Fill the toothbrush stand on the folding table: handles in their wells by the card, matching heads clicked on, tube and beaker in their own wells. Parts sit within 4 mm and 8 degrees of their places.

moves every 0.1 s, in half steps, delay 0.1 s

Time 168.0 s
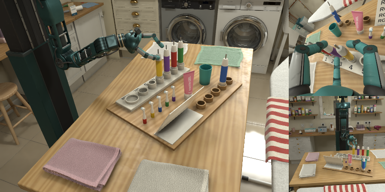C536 R504611491587547489453578459055t500465653i531518653m469518652e392626516

R552424497474488504500
R579436491467486502500
R594458480465486501500
R597478475465484501500
R596488470465484501500
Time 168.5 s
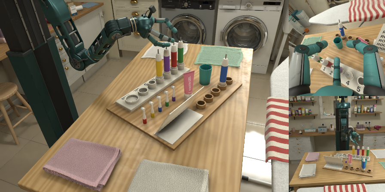C536 R524597488588545486458562434055t500464653i531518653m469518652e417622505

R593494467463484501500
R589500465463484501500
R590504463464484503500
R592506463464484503500
R594510464465484501500
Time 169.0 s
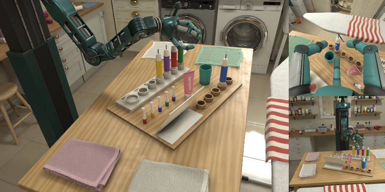C536 R548597479589542484468535412055t500464653i531518653m469518652e438610496

R595516466463484501500
R592530469465486501500
R585550474467486502500
R564564481471488501500
R535564490479492501500
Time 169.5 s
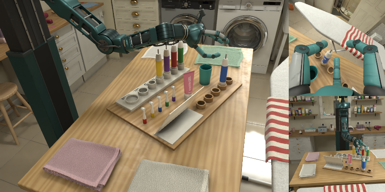C536 R571606471591538484480506402055t500464653i531518653m469518652e454594490

R513550497487496501500
R502524500
R498506501498500501500
R498500500
hold
